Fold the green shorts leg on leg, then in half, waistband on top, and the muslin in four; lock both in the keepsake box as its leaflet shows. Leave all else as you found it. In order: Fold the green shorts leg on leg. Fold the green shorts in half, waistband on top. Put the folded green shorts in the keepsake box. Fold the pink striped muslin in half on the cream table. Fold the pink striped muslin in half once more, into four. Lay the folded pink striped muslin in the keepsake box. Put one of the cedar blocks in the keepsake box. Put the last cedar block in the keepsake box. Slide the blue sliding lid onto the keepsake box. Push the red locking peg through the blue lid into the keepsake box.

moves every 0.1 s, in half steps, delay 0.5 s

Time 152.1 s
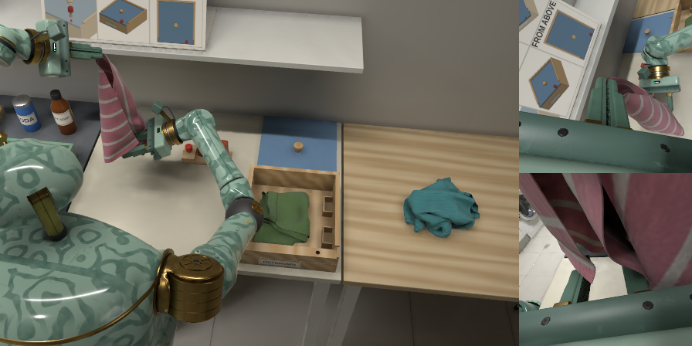C550 R407757488406531488488500599035e491753430 L410678486567550554504571429002e317695453

hold
hold
R500498500
hold
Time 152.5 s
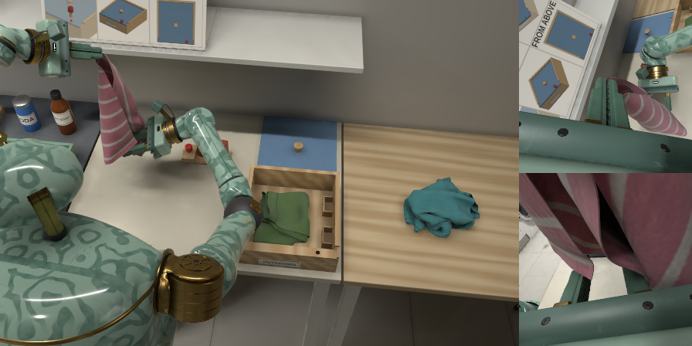C550 R407757488406531489488500599035e490752430 L410678486567550554504571429002e317695453

hold
hold
hold
hold
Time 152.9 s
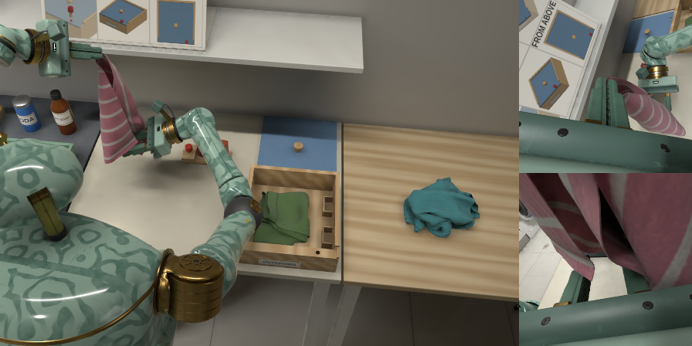C550 R407757488406531489488500599035e490753430 L410678486567550554504571429002e317695453

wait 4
R501500494500500500509
R501500490500500500521
R502500488
R502498486500500500513
R502498484
R502498484500500500512
R502500484
R500500484500500500509
